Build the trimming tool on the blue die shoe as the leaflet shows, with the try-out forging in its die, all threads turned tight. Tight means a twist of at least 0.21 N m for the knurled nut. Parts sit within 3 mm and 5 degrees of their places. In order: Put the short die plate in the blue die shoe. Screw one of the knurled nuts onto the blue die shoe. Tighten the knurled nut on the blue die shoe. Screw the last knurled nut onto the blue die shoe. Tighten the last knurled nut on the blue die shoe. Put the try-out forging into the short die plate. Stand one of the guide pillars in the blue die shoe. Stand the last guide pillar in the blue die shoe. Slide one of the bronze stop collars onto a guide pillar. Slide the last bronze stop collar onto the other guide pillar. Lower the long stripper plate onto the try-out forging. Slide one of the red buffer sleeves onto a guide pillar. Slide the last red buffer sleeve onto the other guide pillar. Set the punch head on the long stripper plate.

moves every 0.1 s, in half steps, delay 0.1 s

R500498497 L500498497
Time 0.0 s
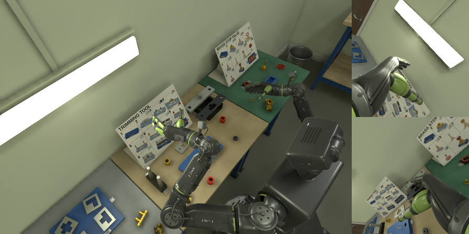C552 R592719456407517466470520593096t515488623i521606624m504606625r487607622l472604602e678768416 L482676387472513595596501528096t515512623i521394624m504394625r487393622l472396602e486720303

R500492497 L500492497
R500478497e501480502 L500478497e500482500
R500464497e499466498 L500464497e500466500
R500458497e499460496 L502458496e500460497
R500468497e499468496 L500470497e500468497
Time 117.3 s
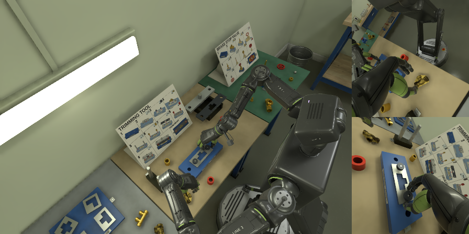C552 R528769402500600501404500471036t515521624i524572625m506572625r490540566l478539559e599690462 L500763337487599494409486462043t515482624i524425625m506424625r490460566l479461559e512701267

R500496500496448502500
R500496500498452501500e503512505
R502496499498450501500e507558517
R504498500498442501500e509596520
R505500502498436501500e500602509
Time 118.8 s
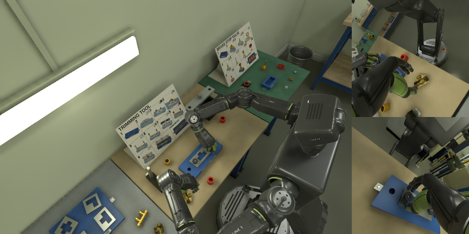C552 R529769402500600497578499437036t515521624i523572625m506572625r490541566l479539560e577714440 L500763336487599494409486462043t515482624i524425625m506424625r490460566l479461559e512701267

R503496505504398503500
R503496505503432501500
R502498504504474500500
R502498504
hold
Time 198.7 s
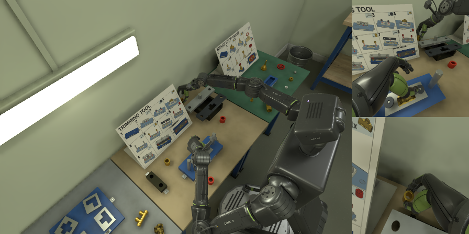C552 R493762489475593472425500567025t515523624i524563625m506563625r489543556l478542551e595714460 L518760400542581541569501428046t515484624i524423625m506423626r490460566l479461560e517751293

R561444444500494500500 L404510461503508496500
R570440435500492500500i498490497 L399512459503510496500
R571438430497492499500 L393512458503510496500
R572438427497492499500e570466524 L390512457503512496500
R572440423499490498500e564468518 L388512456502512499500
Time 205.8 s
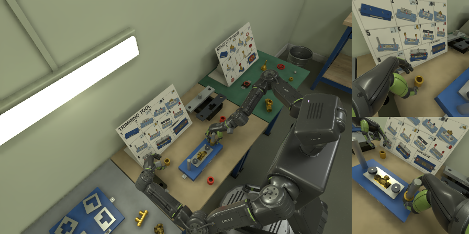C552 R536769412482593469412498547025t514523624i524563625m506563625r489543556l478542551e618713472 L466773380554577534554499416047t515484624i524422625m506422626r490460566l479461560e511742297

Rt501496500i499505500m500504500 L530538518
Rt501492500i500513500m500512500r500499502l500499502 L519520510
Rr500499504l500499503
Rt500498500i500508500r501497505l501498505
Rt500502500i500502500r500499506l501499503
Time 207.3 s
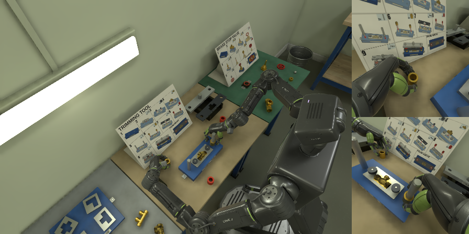C552 R536770412481593469412498547044t515517624i523576625m506576625r490541566l478539559e618713472 L471780384555577533554499416029t515476624i524433626m506432625r490460566l479461560e513747297

Lt501488497i499506498m500507498r500500498l500500498
Lt502480495i498508497m499510497r500500497
R503494501 L503496501t502480495i499509498l501500497
R507472510 L503486501i498510497m500508498r500500497
R512452523 L504470500498498501500r500500497l501499497
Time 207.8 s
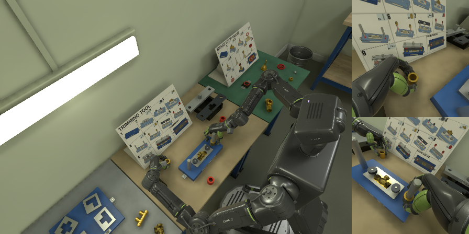C552 R536769412482593469412498547044t515517624i523576625m506576625r490541566l478539559e618713473 L471780384555577533554498416025t515475624i524434625m506435624r490460564l479461558e513747297

R513452550506506494500 L515438494499488503500m500509497r500500497
R513464575511510492500 L529410487501478502500i499510497r500500497l500500498
R512476598515512490500e541464510 L544394481500472500500r500500497l500500498e502488461
R510486615517514489500e543468509 L554386478500468500500e503458426
R508492621516514487500e534478504 L562388476502464499500
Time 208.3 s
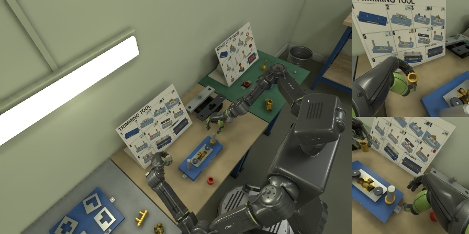C552 R539759429485596477415499552044t515517624i523576625m506576625r490541566l478539559e627703475 L476763382549578540565498424025t515474624i524435625m506435625r491460559l479461554e514744287

R510494620516514487500e529486503 L571398471502464499500r499499498l500499498
R510492620517514489500e523484501 L586422465500466500500
R509492618517514489500 L596452462499470498500
R509496609518514488500 L577488470501478497500r500498499l500499499
R506502595517512489500 L549510481501488497500
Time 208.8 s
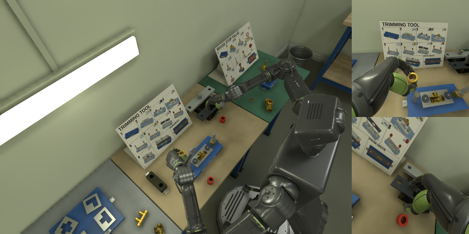C552 R541758465495600494423500564044t515517624i523576625m506576625r490541566l478539559e636699476 L498740373531578554587500451025t515475624i524435625m506435625r490459557l479459551e519729263

R503516564511508494500 L522514490499496498500
R504526537
R503518514
R504504503
hold
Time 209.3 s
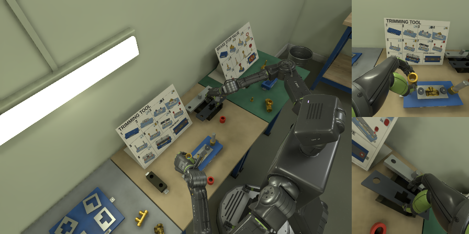C552 R542762478499600500426499568044t515517624i523576625m506576625r490541566l478539559e636700476 L501742372529578555589499454025t515475624i524435625m506435625r490458556l478459551e520728261

L504498498
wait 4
R502498499
hold
hold
L502500499499500503500
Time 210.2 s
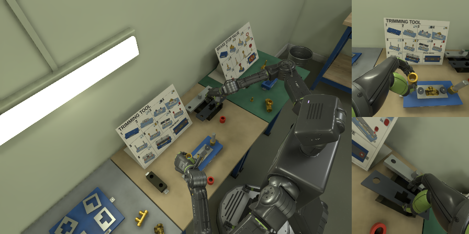C552 R542762478498600501426498568044t515517624i523576625m506576625r490541566l478539559e636700476 L502742372529578555589499454025t515475624i524435625m506435625r490458556l478459551e520728261

L504504498496500505500
L504506500495500507500
L504508500495500507500
L502508499
L501508497
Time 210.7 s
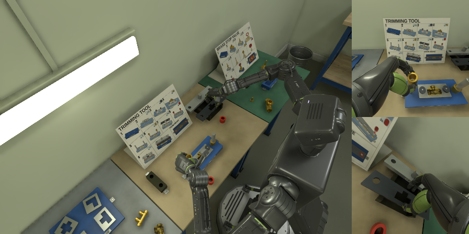C552 R542762478498600501426498568044t515517624i523576625m506576625r490541566l478539559e636700476 L502744372526581552589501454025t515475624i524435625m506435625r490458556l478459551e520729262

R501498497 L501508497
L502508499
L502506499
L502504499
hold
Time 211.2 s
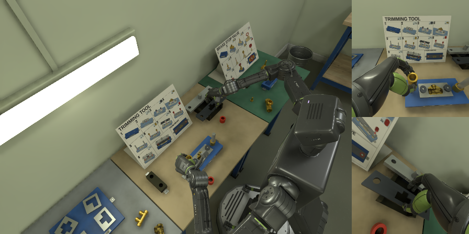C552 R542762478498600501426498568044t515517624i523576625m506576625r490541566l478539559e636700476 L502747371526581552589501454025t515475624i524435625m506435625r490458556l478459551e520730261

hold
hold
R503498501t500490500i500511500m501511500 L502514499
Rt500485500i500515500m501515500 L502536499
R504496500 L502556499
L502566499
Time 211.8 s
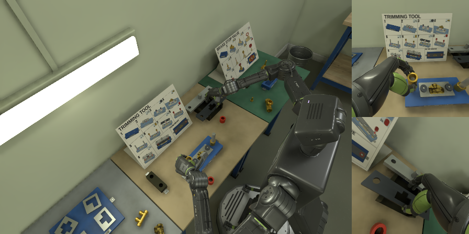C552 R542762478498600501426498568061t515509625i524585626m506585625r490541566l478539559e636700476 L502751371526581552589501454025t515475624i524435625m506435625r490458556l478459551e521731261

L502566499
L502558499
L502544499
L504530498
L502524499
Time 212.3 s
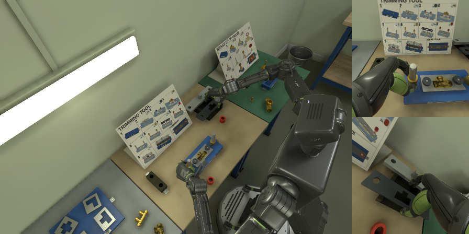C552 R542762478498600501426498568074t515502624i523591626m507591625r490541566l478539559e636700476 L502768371526581552589501454025t515475624i524435625m506435625r490458556l478459551e525736259

L502522499
L502512499t501481495m500510496r500499500
hold
hold
R498518501499500498500 Lt501486496i499507498m500507497
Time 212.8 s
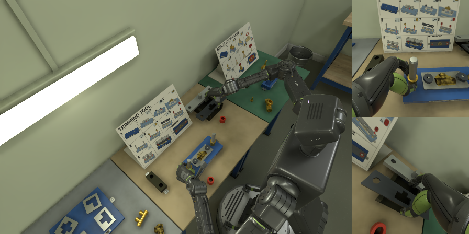C552 R542762478498600501426498568074t515502624i523591626m507591625r490541566l478539559e636700476 L502773371526581552589502454025t515475624i524435625m506435625r490457556l478459551e526738259

R496536500 Lt500495499i500502499m500502499
R497540499 Lt500501500i500499500m500499500
R499532498e488510499 Lt500503500i500497500m500497500
R502516499500500500500e490500499 Lt500505500i500495500m500495500
Lt500509500i499490500m500489500r500502503l500500503
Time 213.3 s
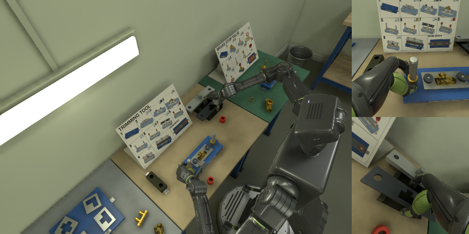C552 R541770478500600500426500568074t515502624i523591626m507591625r490541566l478539559e634703476 L502773371526581552589501454029t515477624i524433625m507434625r490457556l478459551e526737259

R504500500 Lt500505500m500491500r500501503l500501503
Li500495500r500502507l501502506
Lr500500504l500501504
Lr500500502l500500503
Lr500500502l500500502
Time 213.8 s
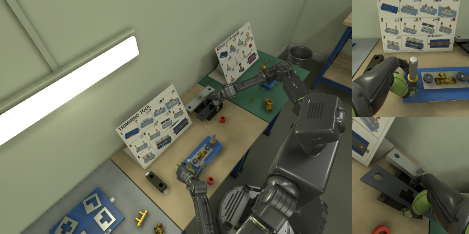C552 R541770478500600500426500568074t515502624i523591626m507591625r490541566l478539559e633703476 L502773371526581552589502454045t515483624i524423625m507423625r490459562l478460557e526737259

L500498500
hold
Lr500500502l500500501
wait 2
Rt500505500i500496500m500495501 Lt500503500i500497500m500497500r500501501
Ll501501501
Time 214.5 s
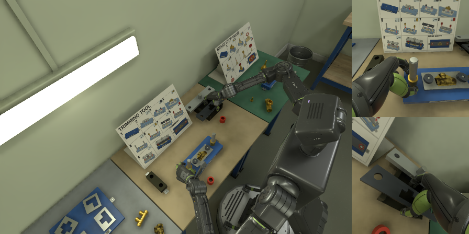C552 R541770478500600500426500568074t515502624i523591626m507591625r490541566l478539559e633703476 L501773371526581552589502454045t515483624i524423625m507423625r490459566l478460559e526738259

Rt500505500i500496500m500495500
Rt500504500i500496500m500495500
Rt500504500i500495500m500495500
Rt500504500m500495500
Rt500504500i500495500m500495500
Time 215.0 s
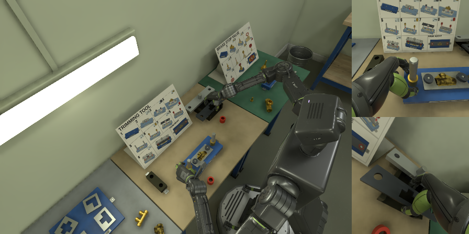C552 R541770478500600500426500568058t515509624i523583625m507582626r490541566l478539559e633703476 L501773371526581552589502454051t515486624i524421625m507420625r490460566l479461560e526738259

Rt500504500i500495500m500495500
Rt500499500i500495500m499500500
Rt500506500i500497500m500496499
Rt501523497i499491499m499489497r500500498l501500498
Rt502538492i499484497m500482495r500500497
R502494499t503541489i499481496m499480494l501501497 L500486491
R502490499t503541489i499479496m499478494r500500497 L492464477
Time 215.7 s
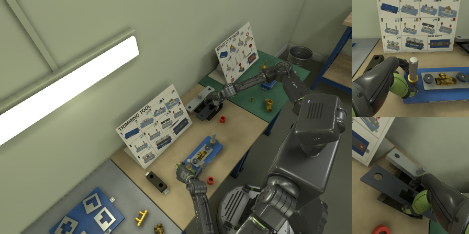C552 R541770478500600500426500568052t515513625i524579625m506580625r490541563l479539557e633703476 L501772371526581552589501454051t515486624i524421625m507420625r490460566l479461560e526737259

R500484500i498479496r500500497l501500498 L482444462
R500476500t503541488l500500498 L473434451502504499500
R501470497r500500497l500500498 L467430438504506498500
R501470497 L459422429504506495500
R497456486r500501497l500501498 L459424429504508495500
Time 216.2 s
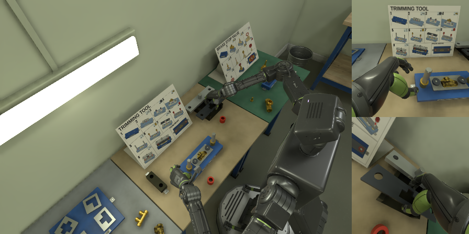C552 R541767478500600500426500568052t515513625i523579625m506579626r490540559l479540554e634702476 L493755357529580553587501451051t515486624i524421625m507420625r490460566l479461560e528712248

R492442464 L458426434506508494500
R483438439 L469446451506506494500
R481446426r500501498l500501498 L487474475504504498500
R479450418e452470487 L500496491
R480452416e449468485
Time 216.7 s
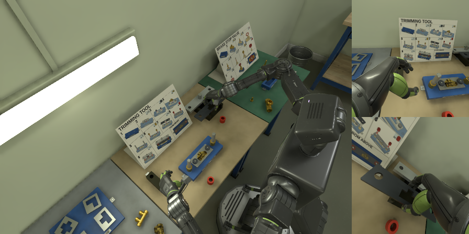C552 R538755465499600500426500568052t515513625i523579625m506579626r490542557l478541552e630697475 L486744347533577554585500447051t515486624i524421625m507420625r490460566l479461560e533698244

R481450417e448472483
R481452417e443472478
R480456416e437472472
R479462414e435474467
R479466411e435476464
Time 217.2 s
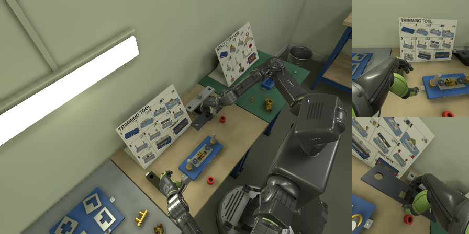C552 R531743439500600500426500568052t515513625i523579625m506579626r490542556l478542551e611688468 L486744346533577554585500447051t515486624i524421625m507420625r490460566l479461560e533698244

R479472411e433480459
R478478409e432482455
R479484411e432488450
R479488411500500500500e434488445
R479492411e436490441
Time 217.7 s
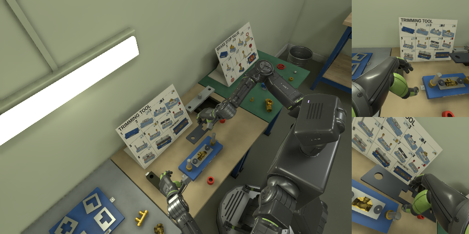C552 R524740415500600500426500568052t515513625i523579625m506579626r490542556l478542551e593684456 L486744346533577554585500447051t515486624i524421625m507420625r490460566l479461560e533698244

R479494411e435498435
R480496413e442498434
R484502427e453500441
R490508448e466508457
R496508472e480508475
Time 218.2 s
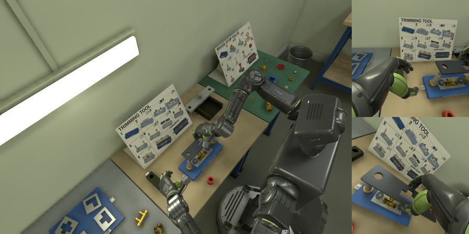C552 R519741394501600500426500568052t515513625i523579625m506579626r490542556l478542551e581684443 L486744346533577554585500447051t515486624i524421625m507420625r490460566l479461560e533698244

R501502493e492502489
hold
Rt501541488m500479493r499501500
hold
R504492498
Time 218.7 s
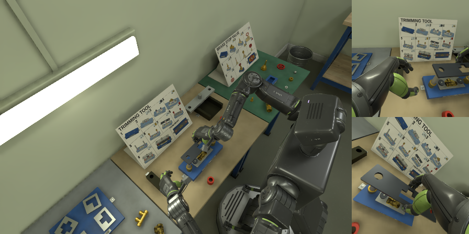C552 R518743393500600500426500568052t515513625i523579625m506579626r490542556l478542551e579685440 L486744347533577554585500447051t515486624i524421625m507420625r490460566l479461560e533698244

hold
hold
hold
hold
hold
R504494503t504541488m500478493 L505496502
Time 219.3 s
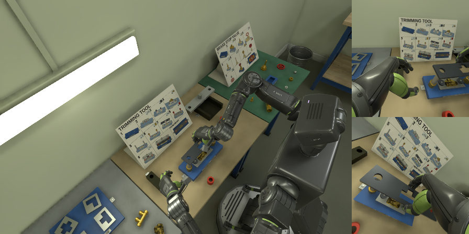C552 R518743392500600500426500568052t514513625i523579625m506579626r490543556l478542551e579685440 L486744346533577554585500447051t515486624i524421625m507420625r490460566l479461560e533698244

hold
R505492502
hold
hold
R503494501
R504498498
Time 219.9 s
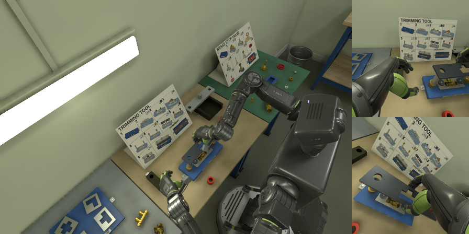C552 R519743393500600500426501568052t514513625i524579625m507579626r490543556l478542551e579685440 L486744347533577554585500447051t515486624i524421625m507420625r490460566l479461560e533698244

R507500496
R509502495500502500500t505541488
R509502495
R507504496
R504504498
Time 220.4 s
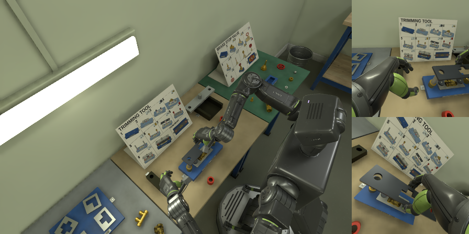C552 R519745392500600500427501568052t515513625i524579625m507579626r490543556l478542551e578686440 L486744346533577554585500447051t515486624i524421625m507420625r490460566l479461560e533698244

R503504501
R503504501
R503504501
R504504500
hold
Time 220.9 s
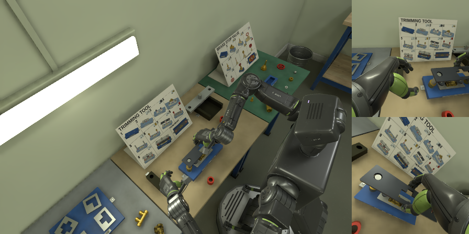C552 R519748391501600500427501568052t516513625i524579625m507579626r490543556l478542551e578687440 L486744346533577554585500447051t515486624i524421625m507420625r490460566l479461560e533698244

hold
hold
R503512501499500503500
R503532501
R504546500498500501500
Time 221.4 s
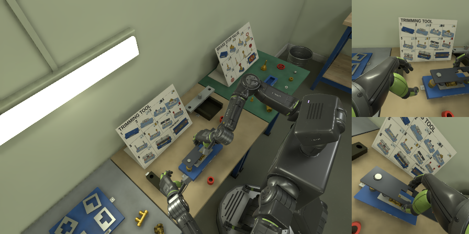C552 R519750391500600500427500568052t516512625i524579625m507579625r490543556l478542551e578689440 L486744346533577554585500447051t515486624i524421625m507420625r490460566l479461560e533698244

R504546500e494524497
R504542503t504541486i498473494m499485496e494524497
R503532501t504535487i498475494m499491499e494522497
R504542500t503533488i499479495m499489497e494526497
R506550499e497524499
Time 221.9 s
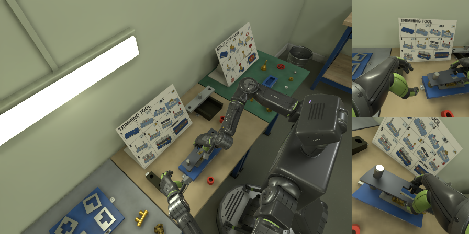C552 R519758392498600501427498568028t516525622i523572624m506564622r490543556l478542551e576694439 L487743346533577554585500447051t515486624i524421625m507420625r490460566l479461560e533698244

R506552499
hold
R496498505500500500500 L494500506
hold
hold
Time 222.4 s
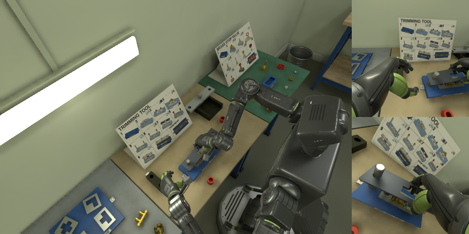C552 R519758392499600505427496568028t516525622i524572624m506564622r490543556l478542551e575693437 L487744346533577554585500447051t515486624i524421625m507420625r490460566l479461560e533699244

hold
R501498502
L503498501
hold
hold
R501498502498500501500
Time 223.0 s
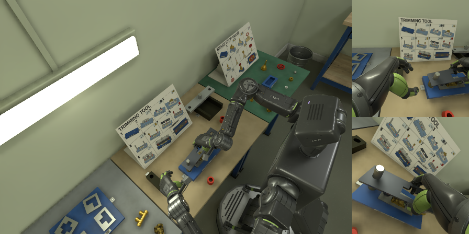C552 R519758392498600504427496568028t514525622i524572624m506564622r489543556l478542551e576693438 L486744346533577554585500447051t515486624i524421625m507420625r490460566l479461560e533699244

hold
Rt506533489i498481496
hold
hold
hold
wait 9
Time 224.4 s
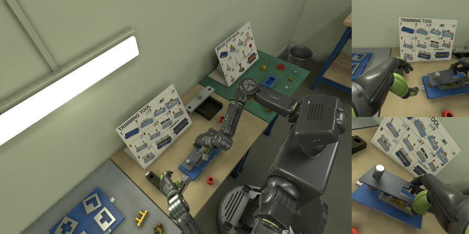C552 R519758392498600503427496568028t515525622i524572624m506564622r489543556l478542551e576693438 L486744346533577554585500447051t515486624i524421625m507420625r490460566l479461560e533699244

Rt507533488
hold
hold
hold
hold
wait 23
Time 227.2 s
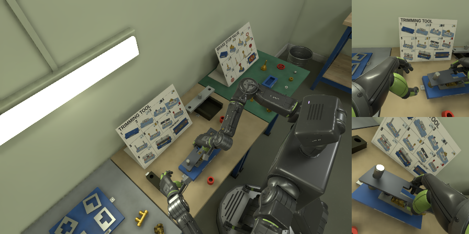C552 R519758392498600504427496568028t516525622i524572625m506564622r489543556l478542551e576693438 L487744346533577554585500447051t515486624i524421625m507420625r490460566l479461560e533699244

hold
hold
hold
hold
hold
hold
hold
hold
hold
hold
hold
hold
hold
hold
hold
hold
hold
hold
hold
hold
hold
hold
hold
hold
hold
hold
hold
hold
hold
hold
Rt506532489i498479495
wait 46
L513508520498506501500t500508500i500492500m500492500
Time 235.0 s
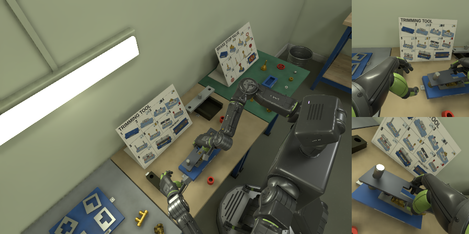C552 R519758392498600504427496568028t516525622i524572625m506564622r489543556l478542551e576693438 L486744346533577554585500447051t515486624i524421625m507420625r490460566l479461560e533699244

L523518542494510501500t500512500i500488500m500488500
L531530563490516503500
L535534574488518504500
L534528568490516503500
L526518548493510504500
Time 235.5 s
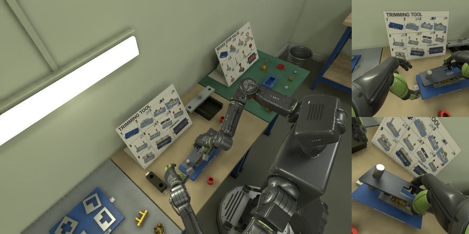C552 R519758392498600504427496568028t516525622i524572625m506564622r489543556l478542551e576693438 L493751358538581545579498438073t515497624i524409625m507409625r490460566l479461560e525721253

L515510524496506502500
L506502508
hold
hold
hold
hold
